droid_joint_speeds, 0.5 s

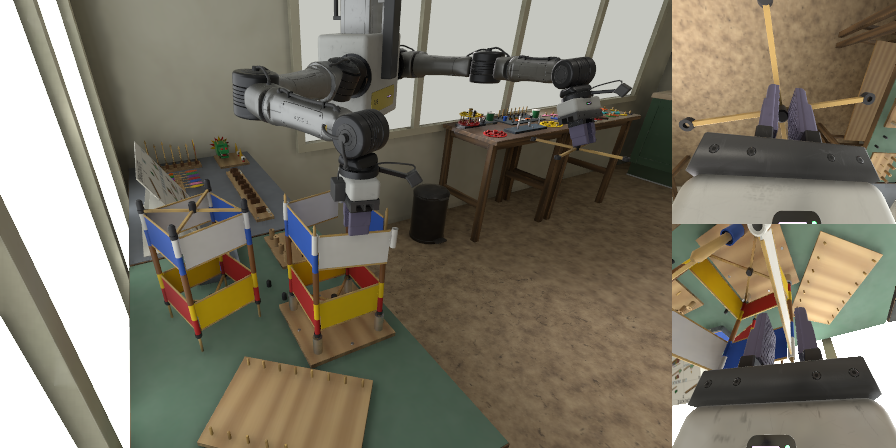R joints 64 97 -69 82 93 -87 -55, 333 -722 332, -2 -1 -100, 66 -75 -1, 26. L joints 92 -12 -86 35 84 -66 10, 706 -144 391, 37 -29 -88, -62 -79 1, 14. Torso joints 402. Camera 598 -1286 676, -42 77 -48, 88 48 -1

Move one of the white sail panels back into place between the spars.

[-0.08, -0.01, -0.10, 0.02, -0.01, 0.18, 0.01, 0.73, 0.00, 0.00, 0.00, 0.00, 0.00, 0.00, 0.00, 1.00, 0.000]
